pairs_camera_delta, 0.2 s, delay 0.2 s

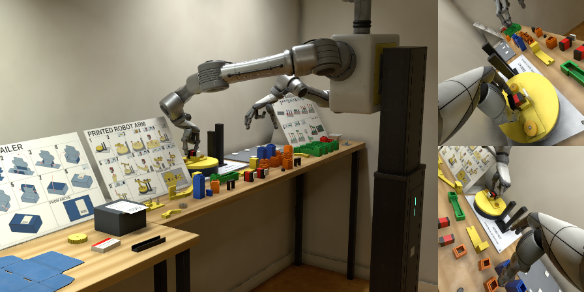R 188 -85 2525, 1 98 20, -99 -2 14, 104, tips 9 -10 133, 26 112 135, 6 112 136, -11 43 71. L -117 20 2428, 0 98 19, -58 16 -80, 23, tips 14 -23 134, 16 -77 135, 7 -48 68, -11 -46 60. Base. Camera 604, 0 -98 -20

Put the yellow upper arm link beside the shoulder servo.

R: position x=-1 y=+2 z=-1 rotation rx=+0.0 ry=-1.7 rz=-0.4 grip=-7 thumb thumb_x=+1 thumb_y=+6 thumb_z=+1 index index_x=+0 index_y=-7 index_z=+1 middle middle_x=+1 middle_y=-4 middle_z=+0 ring ring_x=+0 ring_y=+0 ring_z=-1 | L: position x=+1 y=-7 z=-1 grip=+3 thumb thumb_x=-1 thumb_y=+2 thumb_z=+0 index index_x=+0 index_y=-2 index_z=+0 middle middle_x=+0 middle_y=+1 middle_z=+8 ring ring_x=+0 ring_y=+3 ring_z=+8 | base forward=+0 left=+0 turn_left=+0.0
